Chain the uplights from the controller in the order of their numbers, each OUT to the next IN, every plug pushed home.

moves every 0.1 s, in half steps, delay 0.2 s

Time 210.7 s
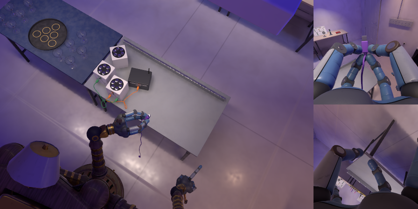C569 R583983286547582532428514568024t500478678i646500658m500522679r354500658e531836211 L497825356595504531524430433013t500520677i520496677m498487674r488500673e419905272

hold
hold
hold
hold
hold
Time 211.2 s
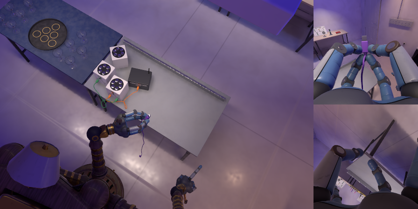C569 R583983286547582532428514568024t500478678i646500658m500522679r354500658e531836211 L497825356595504531524430433013t500520677i520496677m498487674r488500673e419905272

hold
hold
hold
hold
hold
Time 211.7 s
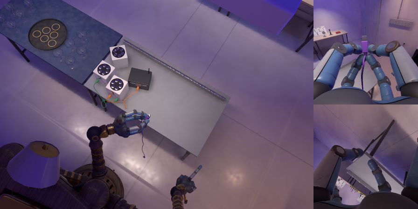C569 R583983286547582532428514568024t500478678i646500658m500522679r354500658e531836211 L497825356595504531524430433013t500520677i520496677m498487674r488500673e419905272

hold
hold
hold
hold
hold
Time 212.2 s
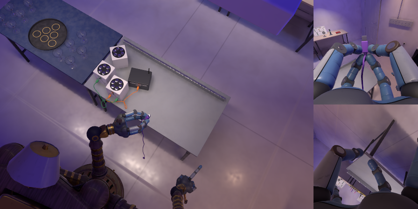C569 R583983286547582532428514568024t500478678i646500658m500522679r354500658e531836211 L497825356595504531524430433013t500520677i520496677m498487674r488500673e419905272

hold
hold
hold
hold
hold
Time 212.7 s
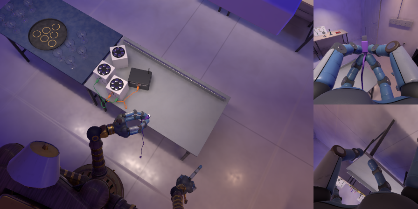C569 R583983286547582532428514568024t500478678i646500658m500522679r354500658e531836211 L497825356595504531524430433013t500520677i520496677m498487674r488500673e419905272

hold
hold
hold
hold
hold
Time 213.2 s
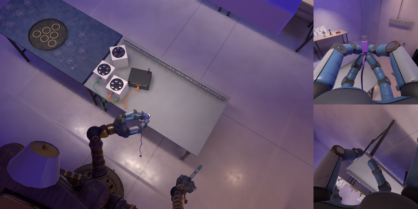C569 R583983286547582532428514568024t500478678i646500658m500522679r354500658e531836211 L497825356595504531524430433013t500520677i520496677m498487674r488500673e419905272

hold
hold
hold
hold
hold
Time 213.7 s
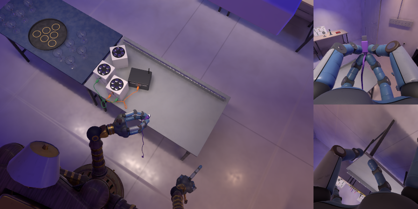C569 R583983286547582532428514568024t500478678i646500658m500522679r354500658e531836211 L497825356595504531524430433013t500520677i520496677m498487674r488500673e419905272

hold
hold
hold
hold
hold
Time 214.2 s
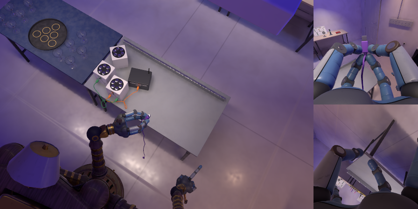C569 R583983286547582532428514568024t500478678i646500658m500522679r354500658e531836211 L497825356595504531524430433013t500520677i520496677m498487674r488500673e419905272

hold
hold
hold
hold
hold
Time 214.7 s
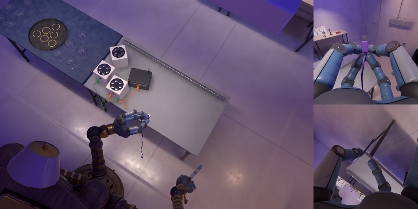C569 R583983286547582532428514568024t500478678i646500658m500522679r354500658e531836211 L497825356595504531524430433013t500520677i520496677m498487674r488500673e419905272

hold
hold
hold
hold
hold
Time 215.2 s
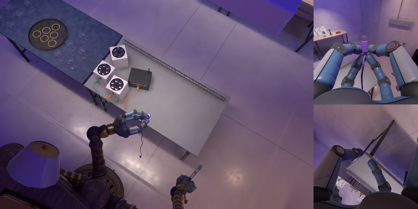C569 R583983286547582532428514568024t500478678i646500658m500522679r354500658e531836211 L497825356595504531524430433013t500520677i520496677m498487674r488500673e419905272

hold
hold
hold
hold
hold
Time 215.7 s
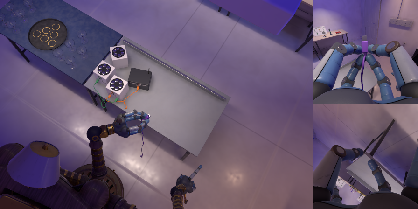C569 R583983286547582532428514568024t500478678i646500658m500522679r354500658e531836211 L497825356595504531524430433013t500520677i520496677m498487674r488500673e419905272

hold
hold
hold
hold
hold
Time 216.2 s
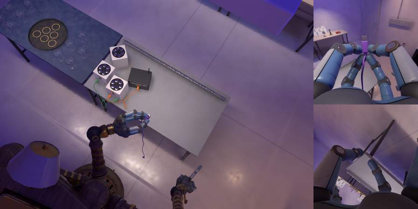C569 R583983286547582532428514568024t500478678i646500658m500522679r354500658e531836211 L497825356595504531524430433013t500520677i520496677m498487674r488500673e419905272

hold
hold
hold
hold
hold
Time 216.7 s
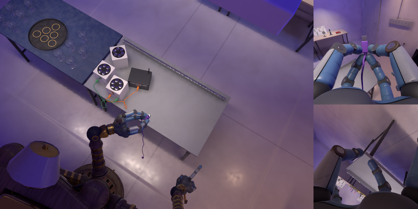C569 R583983286547582532428514568024t500478678i646500658m500522679r354500658e531836211 L497825356595504531524430433013t500520677i520496677m498487674r488500673e419905272

hold
hold
hold
hold
hold
